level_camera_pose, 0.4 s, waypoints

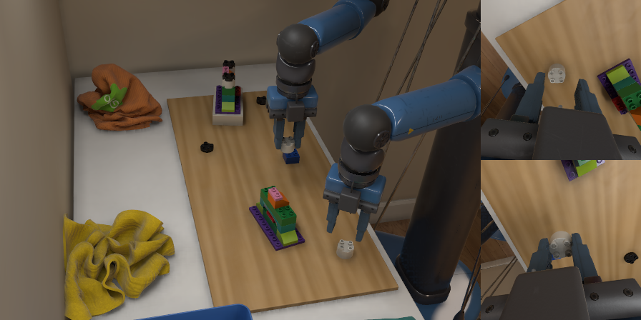R 124 701 988, 0 100 1, -99 0 -13, 30. L 220 734 764, 0 100 1, -92 0 38, 43. Base. Camera 825, 2 61 79, 100 -4 0
R531675497500600501401500487030 L555684441500600501408500538043 B500500500

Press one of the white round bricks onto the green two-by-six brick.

R523679473500600500407500463001 L558686439501600500405500530043
